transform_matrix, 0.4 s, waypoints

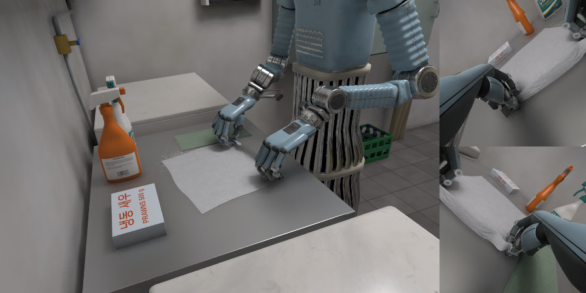R 412 49 17, 0 0 -100, 96 27 0, 0, tips 16 77 127, 25 94 127, 7 94 127, -11 91 123, -28 93 106. L 374 270 16, 1 0 -100, -100 -6 -1, 0, tips 16 -77 127, 25 -93 127, 7 -94 127, -11 -90 122, -27 -93 106. Camera 709 889 479, -25 -84 -47, -94 33 -8
right matrix: -0.271 0.963 0.002 0.412 0.963 0.271 0.004 0.049 0.003 0.003 -1.000 0.017; gripper: 0.000; thumb: 0.016 0.077 0.127; index: 0.025 0.094 0.127; middle: 0.007 0.094 0.127; ring: -0.011 0.091 0.123; little: -0.028 0.093 0.106
left matrix: 0.060 -0.998 0.005 0.374 -0.998 -0.060 0.001 0.270 -0.001 -0.005 -1.000 0.016; gripper: 0.000; thumb: 0.016 -0.077 0.127; index: 0.025 -0.093 0.127; middle: 0.007 -0.094 0.127; ring: -0.011 -0.090 0.122; little: -0.027 -0.093 0.106

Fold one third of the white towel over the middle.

right matrix: -0.271 0.962 0.003 0.416 0.962 0.271 0.002 0.049 0.001 0.003 -1.000 0.030; thumb: 0.018 0.095 0.120; index: 0.023 0.085 0.124; middle: 0.006 0.088 0.126
left matrix: 0.060 -0.998 0.004 0.378 -0.998 -0.060 0.001 0.271 -0.001 -0.004 -1.000 0.030; thumb: 0.018 -0.096 0.119; index: 0.023 -0.083 0.124; middle: 0.006 -0.087 0.125; ring: -0.011 -0.091 0.122
